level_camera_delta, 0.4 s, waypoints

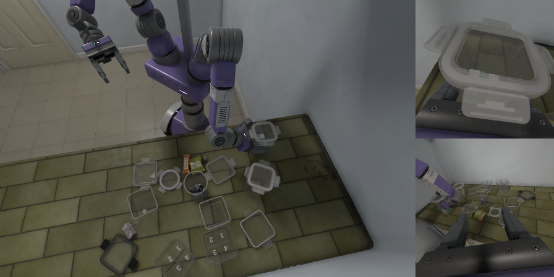R -320 467 499, 54 35 -77, -82 0 -58, 65. L 215 727 371, 87 48 14, 16 0 -99, 78. Camera 802, -1 88 47, 100 2 0

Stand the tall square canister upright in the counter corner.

L569385432500542501494
